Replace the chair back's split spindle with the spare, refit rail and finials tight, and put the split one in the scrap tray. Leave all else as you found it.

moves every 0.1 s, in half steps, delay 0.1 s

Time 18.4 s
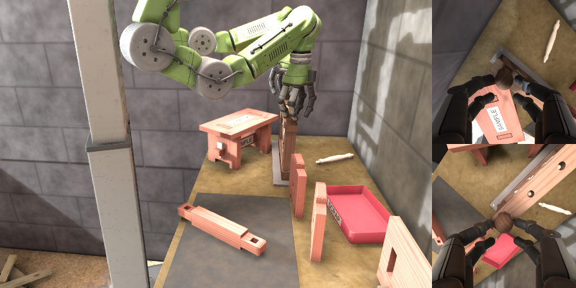C523 R560572482500600500588500548035t518475646i518525647m482525647r482475646e495538450 L563572552500600500531500405034t519525646i518475647m482475646r482525646e488525542

L497498500500512500500
hold
hold
R497498500500500500500
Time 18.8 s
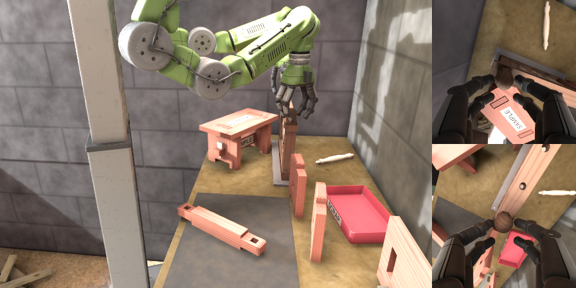C523 R560572482500600500592500539035t518475646i518525647m482525647r482475646e495538450 L563572552500600500520500402034t519525646i518475647m482475646r482525646e487525543

Rt500503500i500497500m500496500r500503500 Lt500497500i500504500m500503500r500497500
R497498500500498500500t500504500i500495500m500495500r500505500 L498498499500498500500t500496500i500505500m500505500r500496500
Rt500504500m500495500 L500498500500496500500t500496500i500505500r500496500
R498498499500498500500t500499500i500499500m500495500r500505500e498492499 Lt500499500i500500499m500505500r500496500
R498498499500498500500t500501499i500497499m500498499r500501499 L498498499500498500500t500501500i500500499m500504500r500496500
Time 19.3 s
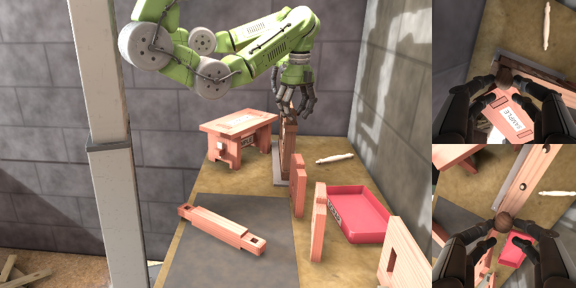C523 R559572482500600500592500540030t518477647i518523647m482521647r482479646e495537450 L563572552500600500522500402029t519523647i518477647m482479646r482522646e488524543

R498500499500496500500t500509497i500487496m500489496r500510496 L498498499500498500500t500498500i500504499m500501500r500499500
R499500502500486500500t500516495i500478492m500480492r500519492 L497500498500486500500t500491497i500515496m500510496r500490496
R503498505500448500500t500519493i500473489m500477489r500523490 L501498493500448500500t500484495i500524492m500519492r500481492
R508498509500408500500m500484492r500516493 L504498485500408500500t500481492i500528488m500523489r500477489
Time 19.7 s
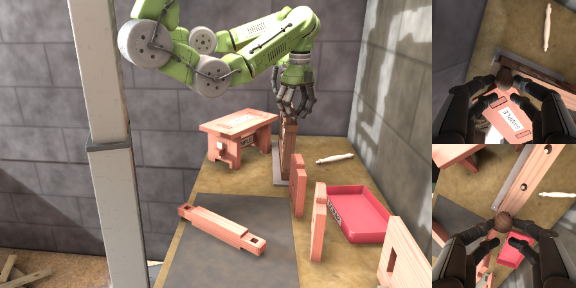C523 R560572482500600500588500547027t518478646i518522646m482507642r482492642e495536450 L563572552500600500530500405027t519522646i518479646m482486645r482515645e488525542

R509498512501388498500t500519493i500472488m500489495r500511495 L508498483500388500500m500516493r500484493
R506498515501384498500 L511498486501384498500t500481493i500529488m500511495
R502498517500386500500 L513496490501386498500r500489496
R499498517500386500500 L515496491500386500500
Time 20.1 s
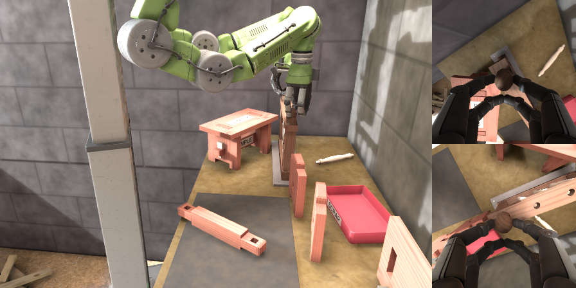C523 R562572485500600500529500596027t518479646i518521646m482505641r482494641e496532451 L565572549500600500589500453025t519520646i518479646m482495641r482506641e491529542

R496498518500384500500e503490505 L517498495500384500500r500489495
R492498517500384500500e503500505 L517498498500384500500e523510503
R489498514502386501500 L516496502500386500500e520504503
R487498513502386501500 L515496504500384500500e518502504
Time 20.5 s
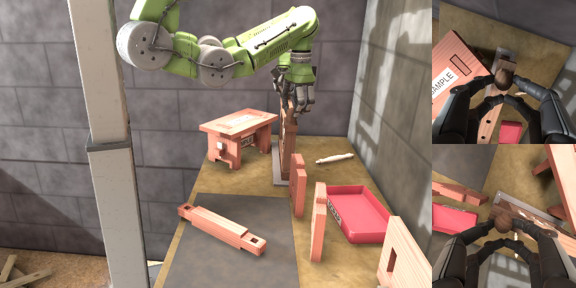C523 R561572489500600499449501586027t518478646i518521646m482505641r482494641e497530452 L569572549500600500594500533025t519520646i518478647m482495642r482506642e495532542

R484498510502384501500e497486500 L514498508501384498500e515502504
R482498506500384500500 L511498511501386498500e512500504
R480498502501384498500e494492498 L509496512501386498500e511500506
R480498500500386500500e492500497 L506496515500384500500e508498506
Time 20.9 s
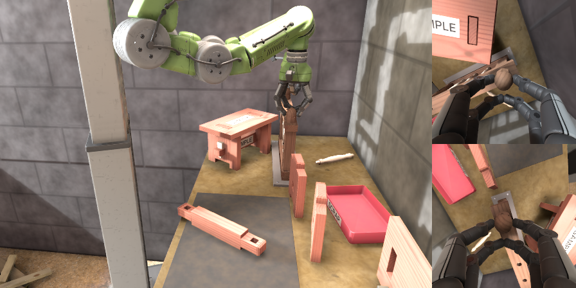C523 R558572491500600500402500521027t518478646i518521646m482505641r482494641e494527451 L571572551500600500540500592026t519520646i518478647m482495642r482506642e498532543

R480498497500386500500 L503498515500384500500e505500507
R482498494502386501500e489494494 L500498516501384498500e502500507
R483498489502384501500e495500496 L496496515501384498500e498500506
R485498486500384500500e495508496 L493496515501384498500e495500506
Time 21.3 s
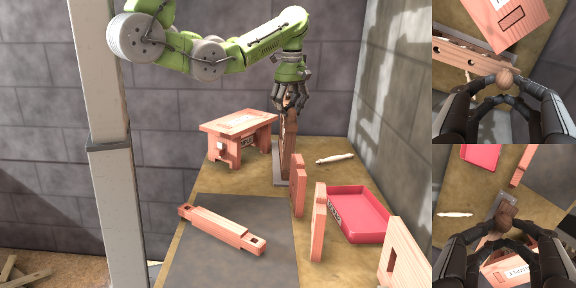C523 R555572490500600500418500443027t518478646i518521646m482505641r482494641e491527450 L571572555500600500460500592025t519521647i518479646m482495642r482506642e498532544

R488498486500384500500e495508496 L489498514500384500500e492498504
R492498484500384500500e497506498 L486498512500384500500e489498504
R495498484500384500500e497524498 L485498509501384498500e486498502
R498498483498384499500e501524498 L484498505501384498500e484496500
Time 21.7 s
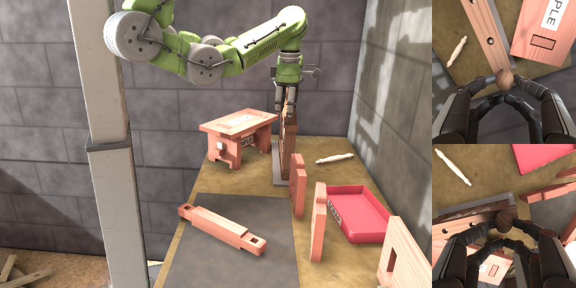C523 R553572487499600500486500401027t518479646i518521646m482505641r482494641e490530448 L569572557500600500405500532025t519522647i518480646m482495642r482506642e495532545

R501498483498384499500e500510497 L482498501500386500500e486498499
R504498485500396500500e500498497 L483498499500396500500e488498499
R502498491500434500500e501498498 L488498499500434500500e493500499
L494498501
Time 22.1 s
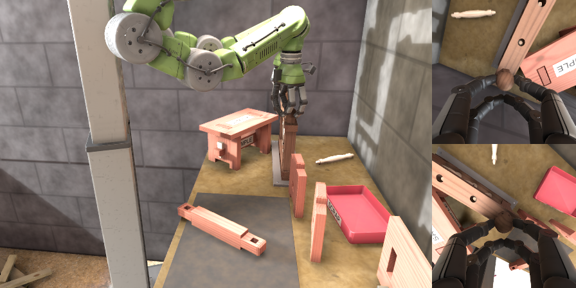C523 R554572484499600500558500418027t518479646i518521646m482505641r482494641e490532448 L565572557500600500409500458025t519522647i518480646m482495642r482506642e492532545

L496498502500496500500
R497498500
Rt500514495i500480493m500492496r500508497 Lt500486495i501519493m500508496r500492496
Rt500504499i500494499m500498499r500502499 Lt500496499i500506498m500502499r500498499
R496498502500512500500t500499500i500501500m500501500r500499500 L499498502500514500500t500501500i500499500m500499500r500501500
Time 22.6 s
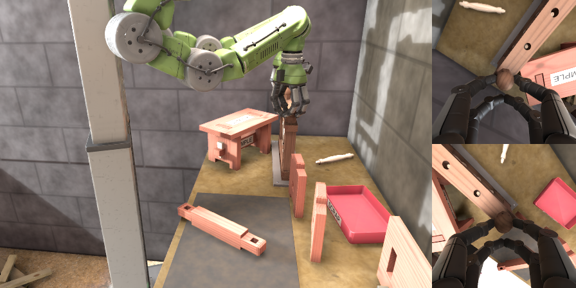C523 R554572483500600500562500421027t518479646i518521647m482505641r482494641e490532448 L565572557500600500411499454026t519522647i518480647m482495642r482506642e492532545

R494498508500552500500t500499500i500501500m500501500r500499500 L505498504500554500500t500501500i500499500m500499500r500501500
R493500512500592500500t500498500i500501500m500502500r500498500 L512498504500592500500t500502500i500499500m500498500r500502500
R493500515500612500500t500498500i500501500m500502500r500498500 L516498502501612498500t500502500i500499500m500498500r500502500
R496500518500616500500t500496500i500502499m500503500r500497500e509508507 L517498498500616500500t500504499i500496499m500492501r500508501e506492499
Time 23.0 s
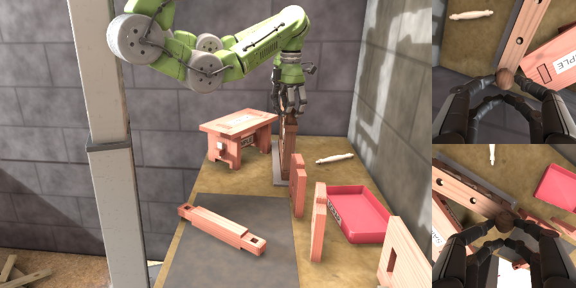C523 R553572485500600500522500402032t518476647i518524647m482507642r482492642e491535449 L567572558499600500400499496031t519525647i518478647m482492642r482508642e494529545

R499498517500616500500t500497500e509498507 L515498494500616500500t499503499m500487503r500512503
R503498515500616500500t500500499 L513498490500616500500t499501500i500498500m500487504r500513504
R507498513500616500500t500502500m500505501r500495501 L508500486498616499500t499498500m500490503r500510503
R510500513500616500500i500499500m500511503r500490503 L507500485498616499500m500494502r500506502
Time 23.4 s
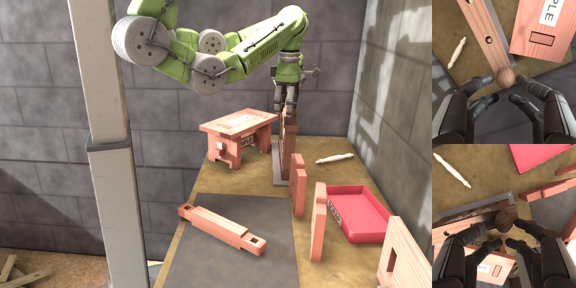C523 R554572489500600500443500418036t518474646i518526646m482510642r482489642e493536451 L571572556500600500430500571037t518527647i518474646m482480645r482520645e496525544

R513498510500616500500m500512504r500489504 L505498484500616500500t500498500m500496501r500504501
R513498505500616500500m500510503r500490503 L502498481500616500500
R514498501500616500500m500506502r500494502 L498498480500616500500
R514498498500614500500m500504501r500496501 L494498482500614500500
